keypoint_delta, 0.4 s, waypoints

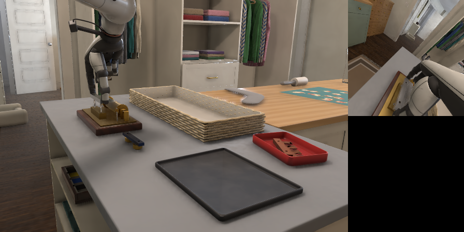R -238 187 945, 0 100 0, -50 0 87, 76, tips 21 0 177, 21 132 178, 9 64 89, -15 61 79, -31 60 72. Camera 287, 0 26 97, 100 -2 0

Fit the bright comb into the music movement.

R500508500492500513508500486t500519501i501482501m500500500r500500500l501500500
